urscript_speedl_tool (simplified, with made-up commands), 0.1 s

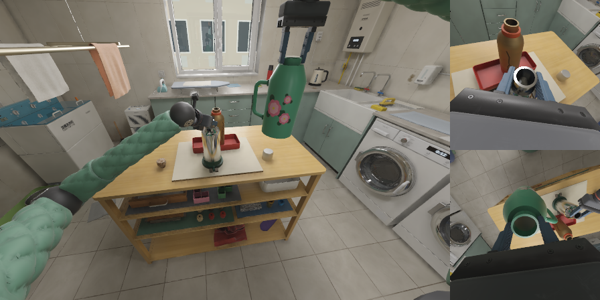R 200 38 520, 0 100 0, -100 0 -5, 51. L -69 311 666, 39 50 77, 89 0 -45, 41. Base. Head -8 35. Camera 571, 0 58 81, 100 0 0

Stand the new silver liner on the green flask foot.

right: speedl(in_tool([0.000, 0.000, 0.000, 0.00, 0.00, 0.00]), a=5)
right: rq_move(158)
left: speedl(in_tool([0.000, 0.000, 0.000, 0.00, 0.00, 0.00]), a=5)
left: rq_move(115)
set_base([0.000, 0.000, 0.00])
set_head([0.00, 0.00])
